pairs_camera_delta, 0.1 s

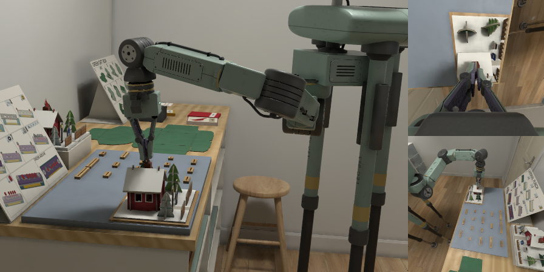R -142 39 1411, 7 97 22, 99 -5 -10, 3. Base. Camera 516, 5 -97 -22

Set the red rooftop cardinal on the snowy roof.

position x=+3 y=+5 z=+0 rotation rx=+0.5 ry=-1.1 rz=+4.9 grip=-3 | base forward=+0 left=+0 turn_left=+0.0
